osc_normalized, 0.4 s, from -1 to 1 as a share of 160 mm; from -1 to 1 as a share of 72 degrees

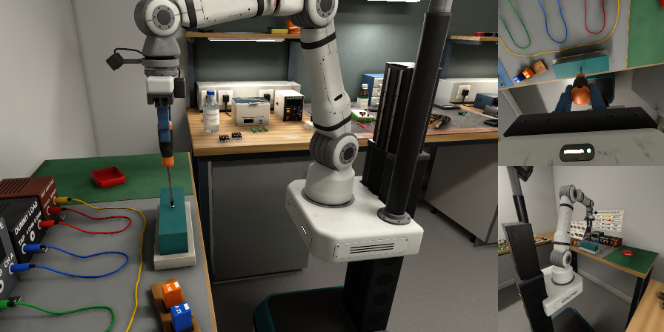R 529 185 262, 1 0 -100, -4 -100 0, 31. Base. Camera 478 882 481, -17 -90 -39, -98 17 2

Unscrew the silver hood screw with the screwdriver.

[-0.009, 0.009, 0.001, -0.002, 0.003, 0.710, 0.62, 0.000, 0.000, 0.000]
